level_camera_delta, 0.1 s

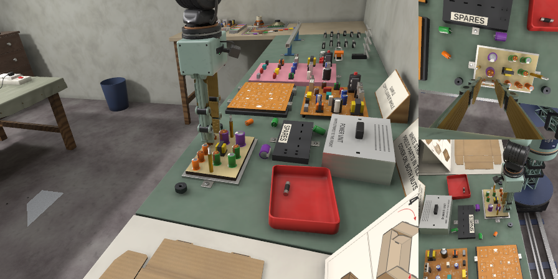R -27 363 724, 0 100 0, -33 0 -94, 44. Camera 417, -4 48 88, 100 9 0

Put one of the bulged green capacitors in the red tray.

R500483499500503500500
